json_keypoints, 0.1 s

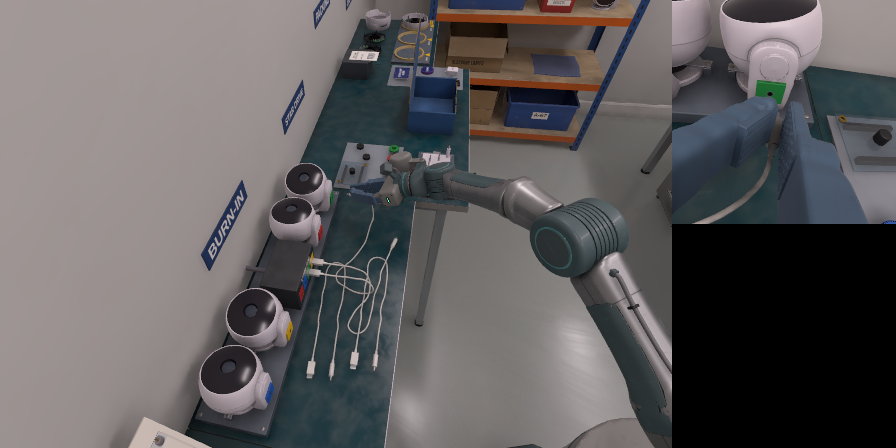R 774 -473 91, 91 2 -41, -1 -100 -6, 7. Base. Camera 463 275 866, 30 -59 -75, -92 -39 -6
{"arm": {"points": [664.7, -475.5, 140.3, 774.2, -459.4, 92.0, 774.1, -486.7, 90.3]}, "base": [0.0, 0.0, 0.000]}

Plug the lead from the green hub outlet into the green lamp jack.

{"arm": {"points": [674.5, -488.6, 116.3, 785.0, -461.3, 77.0, 787.9, -481.1, 76.6]}}
